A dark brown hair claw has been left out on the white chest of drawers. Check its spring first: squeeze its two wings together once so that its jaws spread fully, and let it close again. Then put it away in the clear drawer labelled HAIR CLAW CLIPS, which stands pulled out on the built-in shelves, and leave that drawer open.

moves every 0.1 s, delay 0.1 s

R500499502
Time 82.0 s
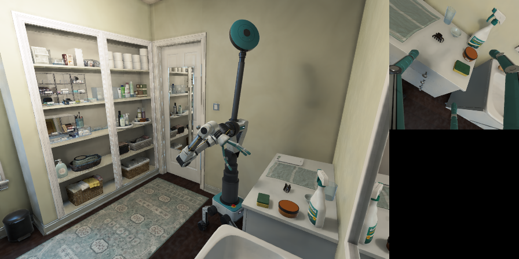C515 R574623527566564460451496413175t500404700i583548700m417548700e478647581

R502499501501501500500t500506500i495497500m505497500
R504499501503502500500t500512500i490494500m510494500
R508500499506504500500t500512500i490494500m510494500
R511501498509507500500t500511500i491495500m509495500
R515503496513510500500t500511500i490495500m510495500
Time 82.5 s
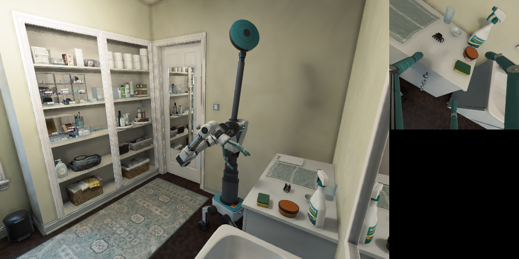C515 R575624527565565461449499414156t500416700i573542700m427542700e477645580

R518504495516512500500t500511500i491495500m509495500
R521504494518514499500t500511500i491495500m509495500
R522504494519514499500t500511500i491494500m509494500
R522504494520515499500t500511500i491494500m509494500
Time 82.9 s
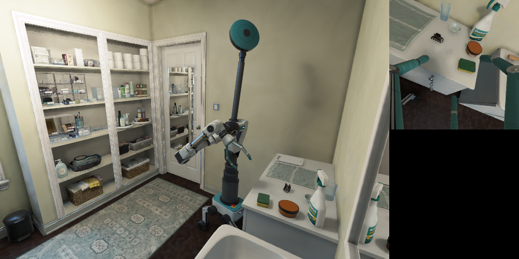C515 R580625526561571464439512422128t500430700i561536700m439536700e476635572

R522505494520515499500t500511500i490494500m510494500
R522505494520515499500t500511500i490495500m510495500
R522505494520515500500t500511500i490495500m510495500
R522505494520515500500t500512500i490494500m510494500
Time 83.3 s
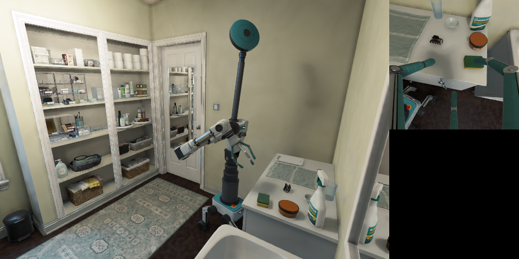C515 R587628524556578472427529438098t500446700i549528700m451528700e477623563

R522505493519515500500t500512500i490494500m510494500
R522505493519515499500t500512500i490494500m510494500
R522505493519514499500t500512500i489494500m511494500
R521506493520514499500t500506500i490494500m510494500
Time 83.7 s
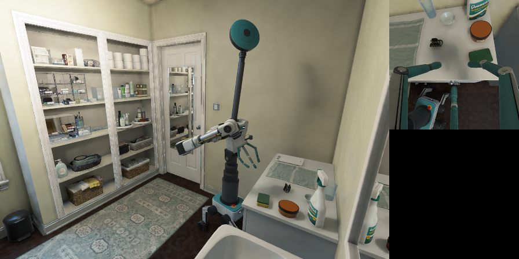C515 R594630522552584481419541459068t500462700i536521700m464521700e480611554

R521506493520515499500t500504500i495497500m505497500
R521505493520515499500t500503499i498499499m502499499
R521505493519515499500t500508498i493496498m507496498
R522506493519515499500t500501500i499499500m501499500
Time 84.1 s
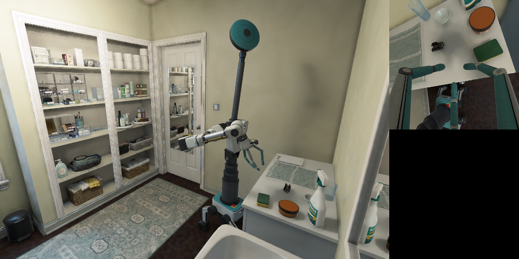C515 R600633520550586492414548483049t500470700i527516700m473516700e485602548

R521506493519515499500t500498501
R521506493520515499500
R521506493520515499500
R521506493520515500500
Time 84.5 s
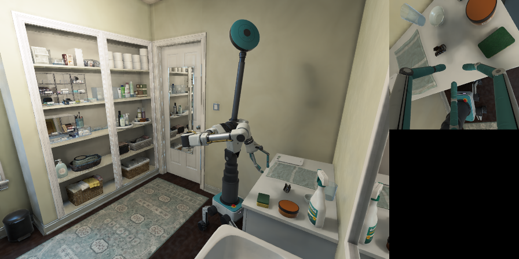C515 R607635518550587503413549509046t500471700i525514700m474514700e490594543

R521507493520514500500
R521507493519514499500
R520507493519515499500
R520506493519515499500e514497489
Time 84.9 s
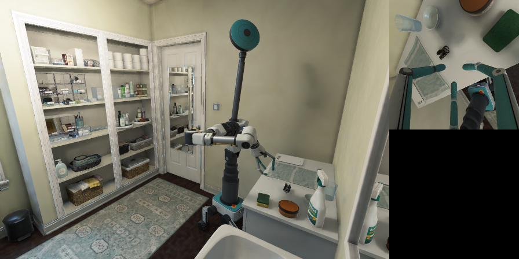C515 R614638516551585515417544533046t500471700i526515700m474514700e496589539

R520507493520515499500
R520508493520515499500
R520508493520515499500
R520507494520515499500e516495491
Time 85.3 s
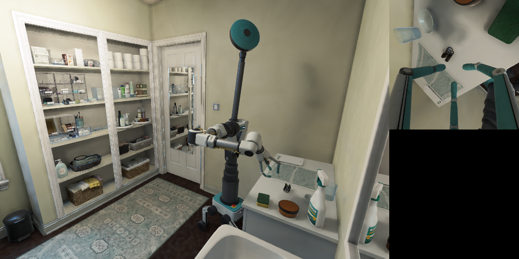C515 R621640514555580524425535556046t500471700i526515700m474514700e501587535

R520507494520515499500e514494492
R520507494519515499500e515494492
R520508494519515499500e516494492
R518507494518514500500
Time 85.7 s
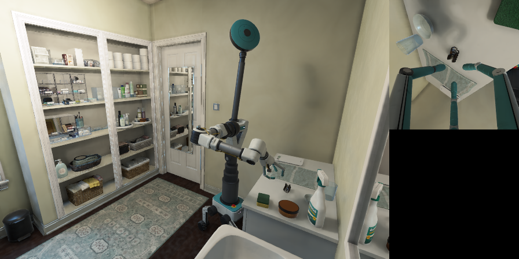C515 R628643512560573532436520574046t500471700i526515700m474514700e506585532

R517507495517513500500
R513505496513511500500e511497495
R510503498510508499500e506498497
R506501499506505499500e505497498
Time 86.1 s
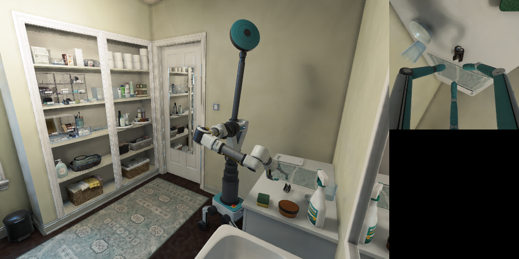C515 R634645510565567537448504585046t500471700i526515700m474514700e510583530

hold
hold
R501499502
hold
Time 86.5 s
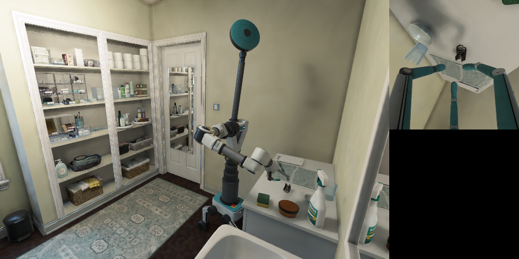C515 R635645509567564538451500587046t500471700i526515700m474514700e512582530

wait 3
R500498503
R500497504
hold
hold
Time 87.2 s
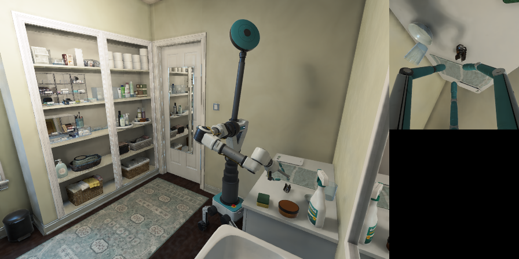C515 R636645510567564537451500587046t500471700i526515700m474514700e511582530

hold
R501499502499499502500
R502500504497498504500
R504500506494496507500
R506501508492494510500
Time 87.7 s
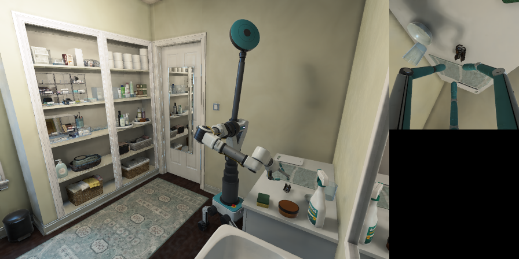C515 R636645510565566537450500587046t500471700i526515700m474514700e512581530

R508502510490492513500
R510503511488491515500
R511504512486490517500
R511504512486489517500
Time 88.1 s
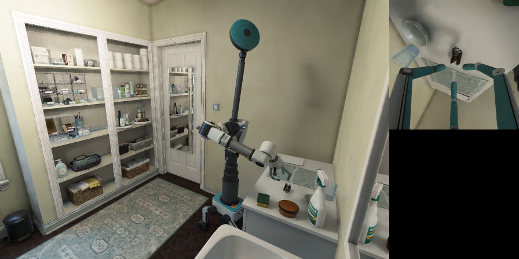C515 R637647513552578534443502582046t500471700i526515700m474514700e520573528

R511505513486489518500
R512505513486489518500
R512505513485489518500
R512505514485489518500e550471505
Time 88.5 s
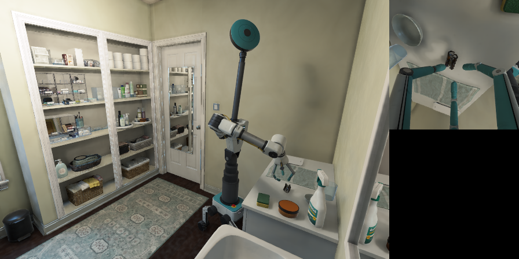C515 R640650516531592526432502574046t500471700i526515700m474514700e534561528

R511506514485489518500e549478505
R511506514486490517500e547485504
R510506513487491516500e543493502
R509505511489492514500e537498501
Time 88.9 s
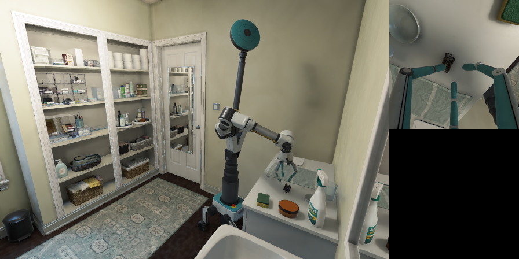C515 R642653519510599513424499565046t500471700i526515700m474514700e550552530

R506504509491493511500e529501500
R505502507494495508500e520503499
R503500505
hold
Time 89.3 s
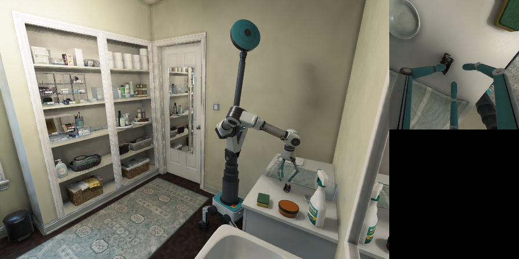C515 R643655521497600503419496559046t500471700i526515700m474514700e561551531

hold
hold
Rt500487500i490494500m510494500
Rt500486500i492496502m508496502
Rt500487499i492495501m508496501
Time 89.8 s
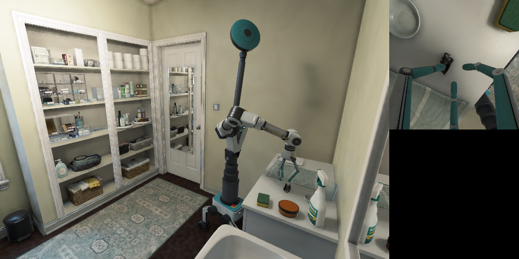C515 R643655521496600503419495559045t500467700i523513700m477513700e562551531

Rt500494500i490494500m510495500
Rt500497500i489494499m511493499
Ri491495499m509495499
hold
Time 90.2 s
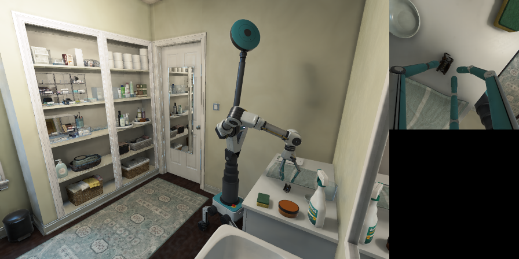C515 R643655521496600503419495559033t500454700i510505700m490506700e562552531

hold
hold
R502505503e501510495
R505511504e502517491
R507517506500499500500e505518491
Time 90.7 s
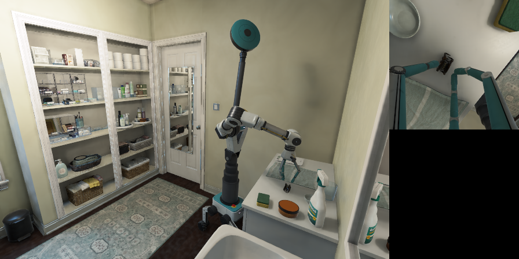C515 R643655521496600503419495559027t500453700i506503700m494504700e562552530

R508518506e507515493
R507517506
R506514506
hold
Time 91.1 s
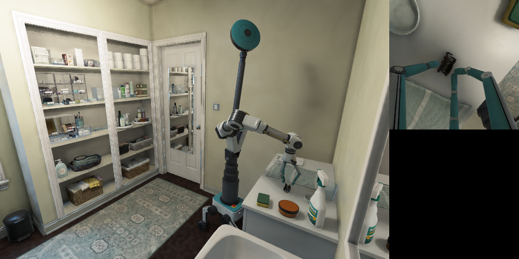C515 R646661523496600503419495558027t500453700i506503700m494504700e565557528

hold
hold
hold
hold
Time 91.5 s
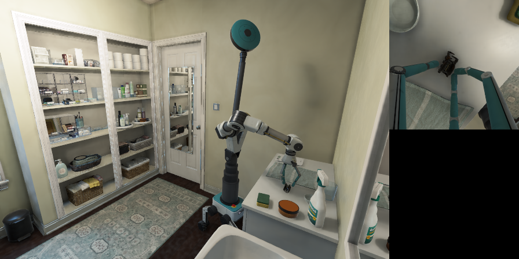C515 R647663523496600503419495558027t500453700i506503700m494504700e566557528

hold
R500499501499500500500
hold
hold
R500499501
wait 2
Rt500505500i496498500m504498500
hold
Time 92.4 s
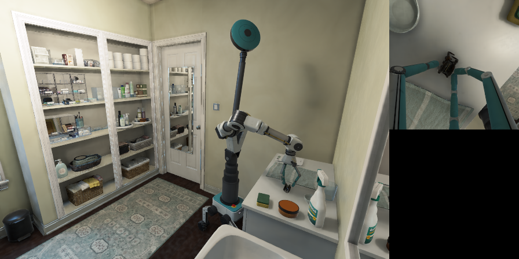C515 R646664523496600502419496558027t500453700i506503700m494504700e566557528

Rt500505500
Rt500505500i497499499
Rt500505500m503499499
Rt500505500
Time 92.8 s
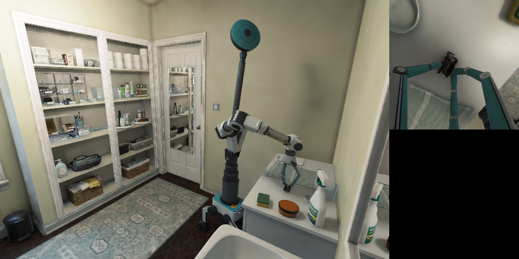C515 R646664523496600502419496558021t500460700i505502701m495502701e566557528

Rt500503499i493497497m507496497
Rt500507498i487493494m513493494
Ri488494495m512494495
Rt500506499
hold
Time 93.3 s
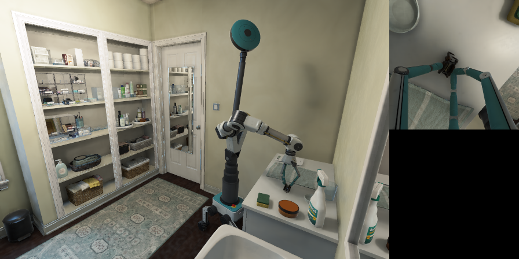C515 R646663523496600502419496558017t500464699i504501700m496501700e566557528

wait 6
R500498501
hold
hold
Rt500505499m512495495
Rt500506500i487495495m513495495
Rt500507499i486494494m515494494
Rt500508499i484493493m516493493
R500499502t500509498i483493492m517493492
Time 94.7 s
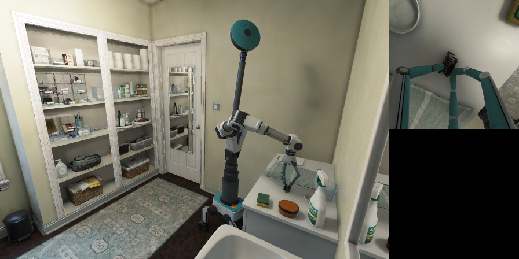C515 R646663523496600502419496558014t500467698i504500700m496500700e566557528

Rt500510498i481492491m519492491
Rt500511498i480491491m520491491
Rt500511498i479490490m521490490
Rt500512498i476489489m524489489
Rt500512497i474488488m525488488
